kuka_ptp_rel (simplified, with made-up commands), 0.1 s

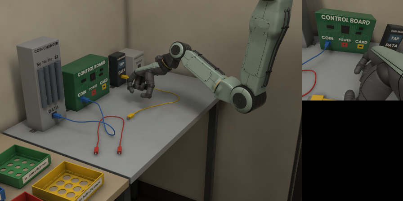R joints 31 2 109 24 -72 8, 580 -147 57, 23 40 -89, 88 -48 1, 28, tips 22 23 129, 22 89 131, 8 52 89, -14 48 79. Torso joints 706. Camera 46 1352 782, 27 -86 -42, -95 -30 0

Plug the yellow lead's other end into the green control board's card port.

PTP_REL {A1 -0.09, A2 -0.08, A3 -0.42, A4 2.21, A5 -1.33, A6 -3.56}
